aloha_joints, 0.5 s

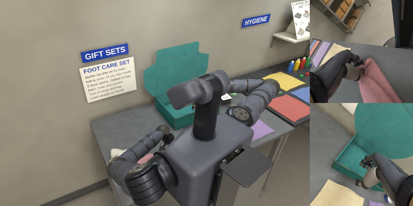R joints 105 85 -113 121 -124 60 -121, 483 -398 987, 0 0 -100, 98 -22 0, 46, tips 15 16 124, 21 78 126, 4 78 125, -13 78 122, -27 80 109. L joints 51 0 -82 85 80 -76 -62, 307 -148 815, 4 3 -100, 77 64 5, 2, tips 15 -42 122, 21 -59 125, 3 -60 125, -13 -55 122, -28 -57 109. Torso joints 721. Base. Camera -282 430 1809, 66 -48 -58, -61 -79 -3
[0.881, 0.000, -1.437, 1.483, 1.391, -1.320, -1.090, 0.03, 0.015, -0.042, 0.122, 0.021, -0.059, 0.125, 0.003, -0.060, 0.125, -0.013, -0.055, 0.122, -0.028, -0.057, 0.109, 1.835, 1.482, -1.980, 2.105, -2.171, 1.043, -2.115, 0.48, 0.015, 0.016, 0.124, 0.021, 0.078, 0.126, 0.004, 0.078, 0.125, -0.013, 0.078, 0.122, -0.027, 0.080, 0.109, 0.721, 0.000, 0.000, 0.000]

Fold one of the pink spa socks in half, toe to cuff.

[0.892, 0.020, -1.412, 1.514, 1.406, -1.330, -1.067, 0.00, 0.016, -0.053, 0.117, 0.020, -0.050, 0.122, 0.004, -0.055, 0.123, -0.013, -0.055, 0.122, -0.028, -0.057, 0.109, 1.835, 1.482, -1.980, 2.106, -2.171, 1.043, -2.115, 0.48, 0.015, 0.016, 0.124, 0.021, 0.077, 0.126, 0.004, 0.077, 0.125, -0.012, 0.078, 0.122, -0.027, 0.080, 0.109, 0.720, 0.000, 0.000, 0.000]
